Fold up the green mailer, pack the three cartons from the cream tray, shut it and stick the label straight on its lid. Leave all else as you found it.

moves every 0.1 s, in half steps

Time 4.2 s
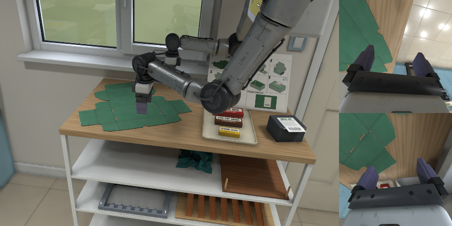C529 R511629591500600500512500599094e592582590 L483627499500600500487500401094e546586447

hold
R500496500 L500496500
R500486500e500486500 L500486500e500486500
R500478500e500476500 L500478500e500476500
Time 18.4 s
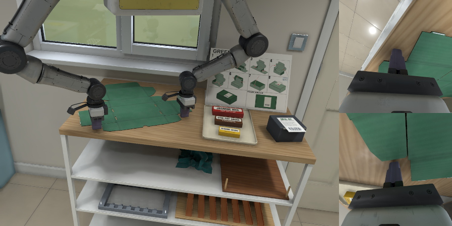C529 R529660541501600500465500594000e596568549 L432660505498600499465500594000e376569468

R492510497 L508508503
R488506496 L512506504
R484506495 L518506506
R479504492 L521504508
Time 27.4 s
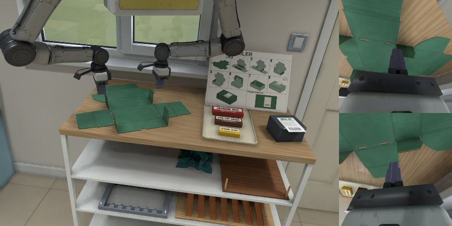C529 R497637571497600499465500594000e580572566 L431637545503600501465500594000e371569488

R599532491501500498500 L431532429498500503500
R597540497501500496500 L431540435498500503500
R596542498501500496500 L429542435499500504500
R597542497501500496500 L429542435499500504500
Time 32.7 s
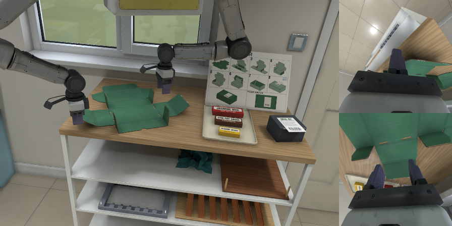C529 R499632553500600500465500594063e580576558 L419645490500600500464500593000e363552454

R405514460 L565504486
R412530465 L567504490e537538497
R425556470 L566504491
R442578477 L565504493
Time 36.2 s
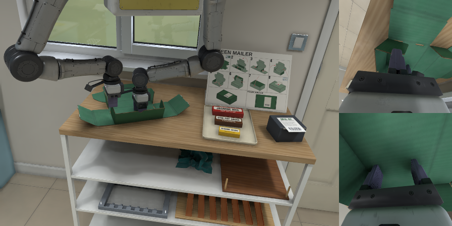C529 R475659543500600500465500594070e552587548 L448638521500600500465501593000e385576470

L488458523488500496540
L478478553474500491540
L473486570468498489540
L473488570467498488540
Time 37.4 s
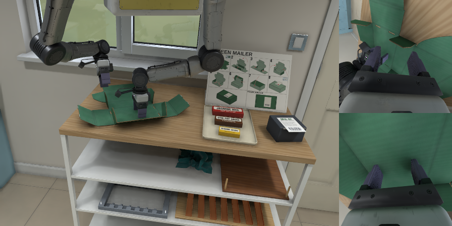C529 R475659543500600500465500594070e552587548 L432634562521582447470557577066e389577514

hold
L498504496
hold
hold
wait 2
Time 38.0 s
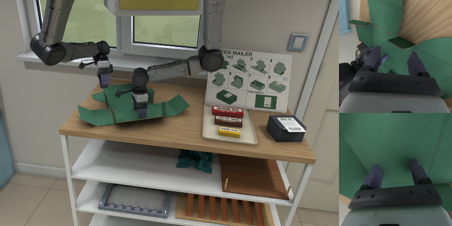C529 R475659543500600500465500594070e552587548 L432635562520583448470556577066e389577514

hold
L500502500
hold
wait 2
L501538498500502500500
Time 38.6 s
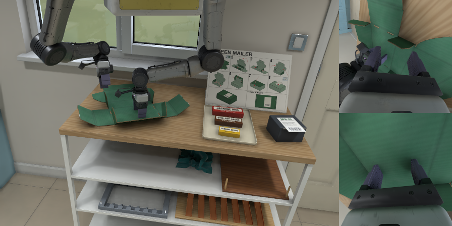C529 R475659543500600500465500594070e552587548 L432635562520583448470556577066e390577514

L502572497
L507554488
L505516479
L509488472506500502500
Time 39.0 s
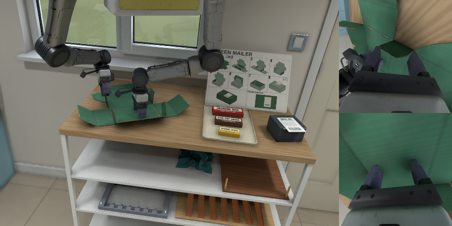C529 R475659543500600500465500594070e552587548 L433645560520583448470556577066e393579514

L511474466512500504500
L515472456514500505500
L519476447515500506500
L521484438515500506500
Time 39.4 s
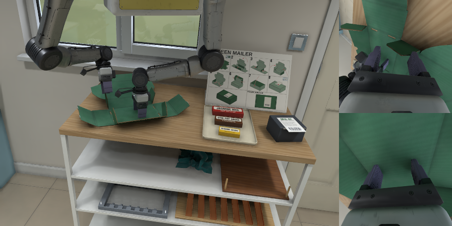C529 R475659543500600500465500594070e552587548 L436639553516589458468545584067e388578503

L523492432515500506500
L526506427514500505500
L526516427514500505500
L523526432509500504500
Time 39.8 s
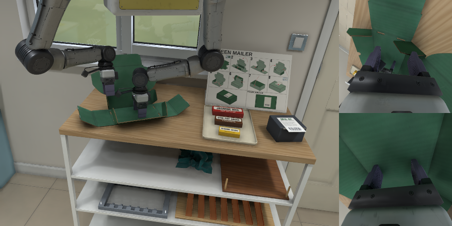C529 R475659543500600500465500594070e553587548 L440637541511596473466529589066e385578491

L519534444505500504500
L511536461502500501500
L507536470500502500500
L502530484498500499500
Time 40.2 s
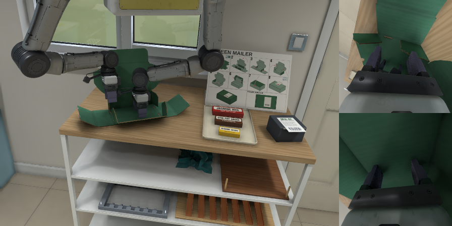C529 R475659543500600500465500594070e552587548 L444639532508597479466522591063e385578484

hold
hold
hold
R507494498500500500460 L496520499
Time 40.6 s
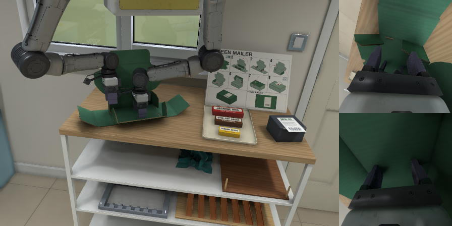C529 R475659543500600500465500594070e552587548 L444640531508598479465522591063e385578483

R512470494500500500460 L496520495
R514448495500500500460 L498520496
R512440494502504501500 L497516500
R512440474504526508500
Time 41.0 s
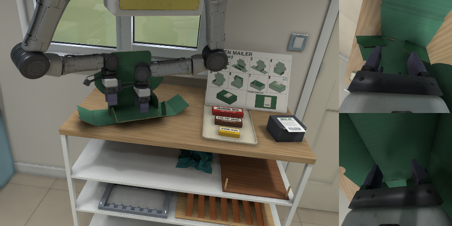C529 R477650542499600500466500594070e557586548 L444641531508597479465522591065e385578482

R514442451507552518500
R517446440509562522500
R512452439510564520460
R502468437510566520460e526492405
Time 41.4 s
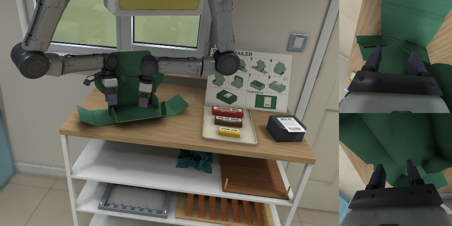C529 R480638530487599509508492599047e567585531 L444641531508597479465523591065e386578483

R490486433509564522460
R482500430509564522462
R477508426510564520500
R476510428510564520500
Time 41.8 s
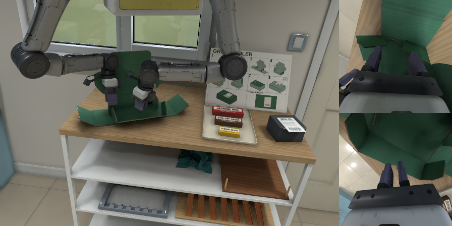C529 R477637514480595524555491583011e567583508 L444641531508597479465523591065e386578483

R477512431509562522500e472478407
R477528436509558519500e461482424
R478548446507552518500
R477574461507542515500
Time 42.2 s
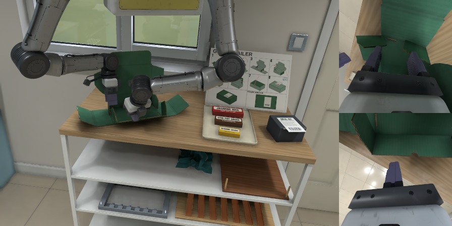C529 R472643501481590539586497551000e559579491 L444641531508597479465522591065e386578483

R479586477504530511500
R481556509502516507500
R483518533
R488488536
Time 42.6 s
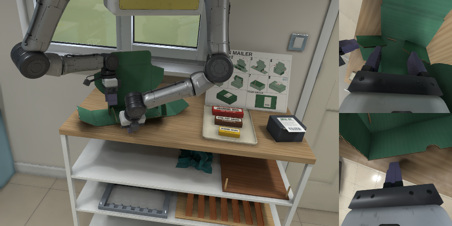C529 R468655501482588544593500538000e550580490 L444641531508597479465522591065e386578483

R489472529498500499500
R491468526e504504508
R489472532e501506513
R487480535e498506513
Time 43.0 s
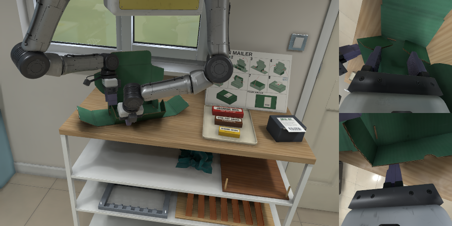C529 R465649507483589543593500538000e550581492 L444641531508598479465522591064e386578483

R484484538
R480486545
R477490548 L509514487497502498500
R476494539 L514518481507500500500
